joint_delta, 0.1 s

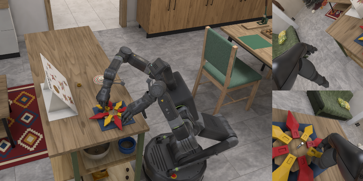R joints 134 38 -96 103 101 -57 11, 566 -46 835, 0 0 -100, 57 82 0, 8, tips 17 31 124, 16 63 125, 7 45 62, -10 43 56, -22 42 51. L joints 163 60 -81 95 99 -110 37, 459 327 1083, 0 0 -100, -100 0 0, 96, tips 15 12 123, 21 -106 124, 4 -106 125, -13 -107 122, -28 -104 102. Torso joints 64. Base. Camera 719 1315 2103, -20 -75 -63, -98 21 5

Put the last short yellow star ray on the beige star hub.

R495503498503495504500492t504532486i506467484m500500500r500500500l501499500 Lt500500500i500500500m500500500 B500500500
